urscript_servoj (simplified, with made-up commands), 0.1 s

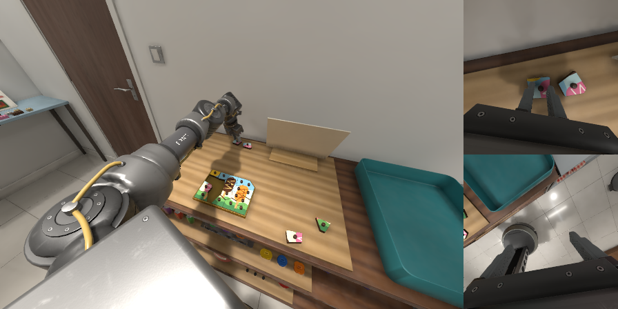R joints -17 138 27 111 -73 43 137, 421 -426 321, 0 0 -100, 0 -100 0, 110. L joints 91 30 -129 20 -50 37 -86, 729 541 46, 34 -4 -94, -11 -99 0, 24. Torso joints 660. Base. Head 41 39. Camera 115 56 567, 59 50 -64, 65 -76 0
right: servoj([-0.2937, 2.4041, 0.4796, 1.9350, -1.2747, 0.7428, 2.3831])
right: rq_move(0)
left: servoj([1.5802, 0.5187, -2.2517, 0.3577, -0.8729, 0.6488, -1.4928])
left: rq_move(199)
set_torso([0.660])
set_base([0.000, 0.000, 0.0000])
set_head([0.7095, 0.6887])

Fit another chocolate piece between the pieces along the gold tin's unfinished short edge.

right: servoj([-0.2928, 2.4030, 0.4791, 1.9357, -1.2751, 0.7424, 2.3827])
left: servoj([1.5690, 0.5152, -2.2569, 0.3497, -0.8576, 0.6541, -1.4848])
set_base([0.000, 0.000, -0.0001])
